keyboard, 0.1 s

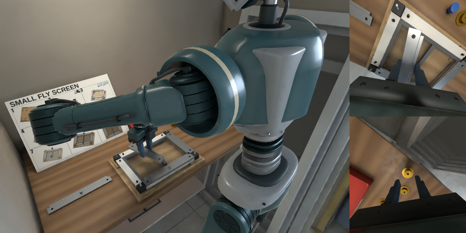R 113 588 1050, 0 100 0, 100 0 -3, 39. L -134 574 652, 0 100 0, 57 0 82, 33. Base. Camera 1479, -2 54 84, 100 4 0

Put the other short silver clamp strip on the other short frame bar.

L> a16 s12 e5 x10
